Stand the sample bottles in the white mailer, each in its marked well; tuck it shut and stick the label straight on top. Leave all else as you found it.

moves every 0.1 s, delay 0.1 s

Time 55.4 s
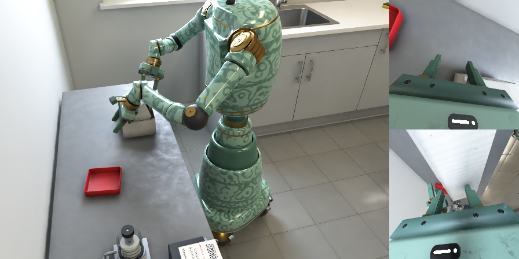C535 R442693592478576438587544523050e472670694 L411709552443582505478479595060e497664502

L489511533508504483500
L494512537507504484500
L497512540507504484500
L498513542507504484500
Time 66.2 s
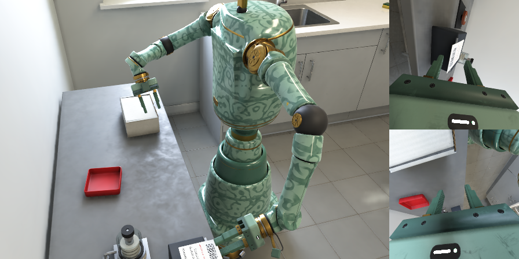C535 R452697563531584455592485535050e462659655 L514715404410534474467406491050e577628443

hold
L500500501
hold
L500499500500500500460
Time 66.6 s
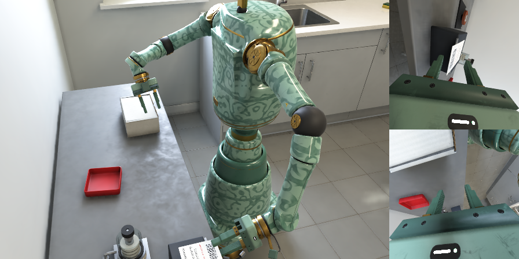C535 R452697563531584455592485535050e462659655 L513716404410534474467406491050e576630443

L501499500500500500460
L501499500500500500463
hold
L500499500500500500500
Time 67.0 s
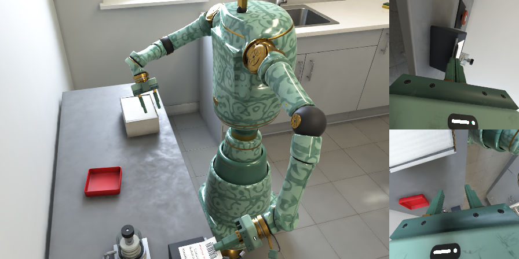C535 R452697563531584455592485535050e462659655 L513715404410534474467406491000e576629443

L500492500
L499482500
L502471501
L506463503
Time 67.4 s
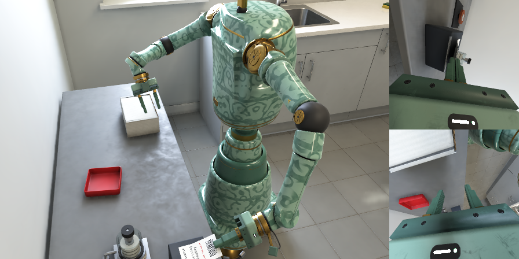C535 R452697563531584455592485535050e462659655 L513710404410534474467406491000e577626443

L505460509
L499462517
L485474528
L473488538
